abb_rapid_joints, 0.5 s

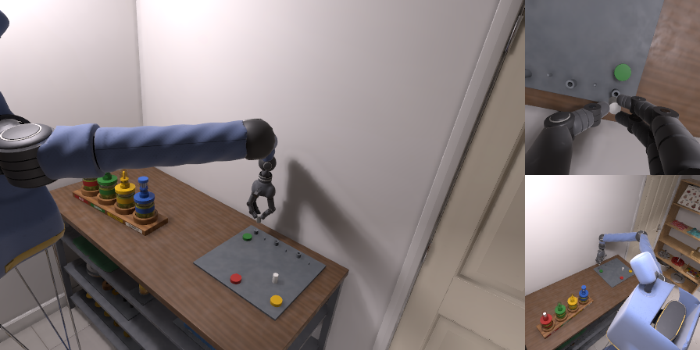R joints 101 51 -121 81 -67 11 30, 835 -528 124, 1 2 -100, 1 100 3, 9, tips 0 -16 176, 15 16 178, -15 15 177. Torso joints 799. Base. Camera -346 -1066 951, 82 38 -44, 46 -88 10
MoveAbsJ [100.8,51.3,-121.5,80.6,-67.2,11.0,30.3], vmax, fine, tool0;
g_MoveTo 9.5;
Set_thumb [0.0,-16.2,175.9];
Set_index [15.2,16.1,178.0];
Set_middle [-15.2,15.4,177.4];
Set_torso [798.5];
Set_base [0.0,0.0,0.0];

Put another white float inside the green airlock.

MoveAbsJ [102.7,49.1,-118.1,93.3,-70.1,8.1,44.1], vmax, fine, tool0;
g_MoveTo 0.0;
Set_thumb [0.0,-9.1,173.9];
Set_index [15.2,9.0,176.0];
Set_middle [-15.2,11.4,176.4];
